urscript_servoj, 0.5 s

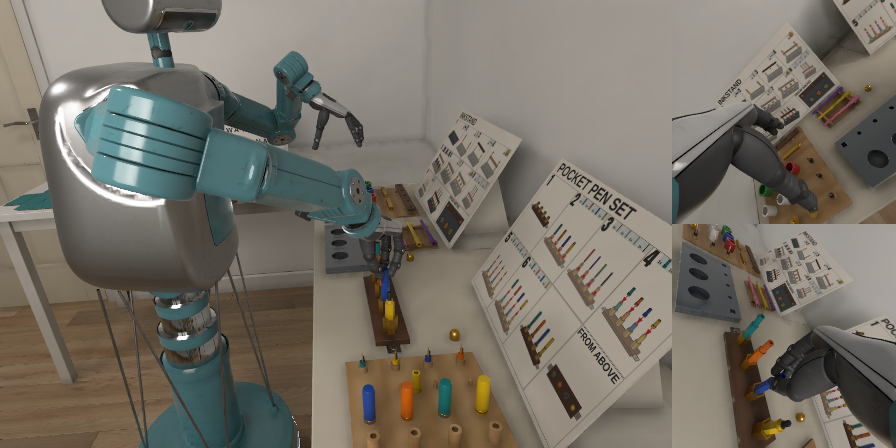R joints 117 63 -133 119 -111 23 -157, 469 -225 95, 5 5 -100, 72 69 8, 3, tips 15 37 124, 24 54 125, 6 57 125. L joints 51 48 -23 144 52 -115 56, 409 238 225, 0 0 -100, -100 0 0, 96, tips 15 12 123, 21 -106 124, 4 -106 125. Torso joints 286. Base. Camera 388 -909 492, 0 92 -40, 100 -3 -7
servoj([2.0498, 1.1067, -2.3217, 2.0748, -1.9440, 0.4065, -2.7481]) # right
rq_move(247) # right
set_thumb([0.015, 0.037, 0.124]) # right
set_index([0.024, 0.054, 0.125]) # right
set_middle([0.006, 0.057, 0.125]) # right
servoj([0.8967, 0.8337, -0.4057, 2.5048, 0.9148, -2.0074, 0.9795]) # left
rq_move(0) # left
set_thumb([0.015, 0.012, 0.123]) # left
set_index([0.021, -0.106, 0.124]) # left
set_middle([0.004, -0.106, 0.125]) # left
set_torso([0.286])
set_base([0.000, 0.000, 0.0000])

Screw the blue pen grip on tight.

servoj([1.7118, 1.0695, -1.9348, 2.2682, -2.5525, 1.0806, -1.7162]) # right
rq_move(255) # right
set_thumb([0.016, 0.048, 0.121]) # right
set_index([0.022, 0.050, 0.124]) # right
set_middle([0.006, 0.050, 0.122]) # right
servoj([0.8998, 0.8349, -0.4065, 2.5041, 0.9175, -2.0071, 0.9804]) # left
set_base([0.000, 0.000, -0.0002])
